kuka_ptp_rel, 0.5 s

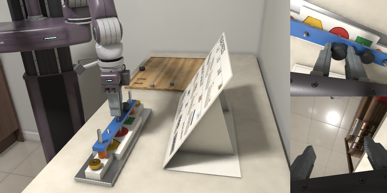R joints -16 -14 39 108 0 46 16, 332 -110 310, 0 0 -100, 0 100 0, 94. L joints 9 40 29 83 0 28 64, 477 256 110, 0 0 -100, -95 30 0, 29. Torso joints 840. Base. Camera 1166 206 465, -89 17 -42, 22 97 -6

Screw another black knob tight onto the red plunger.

L: PTP_REL {A1 0.01, A2 1.60, A3 0.19, A4 -1.06, A5 -0.01, A6 -0.74, A7 0.00}
L: GRIP(0.0)
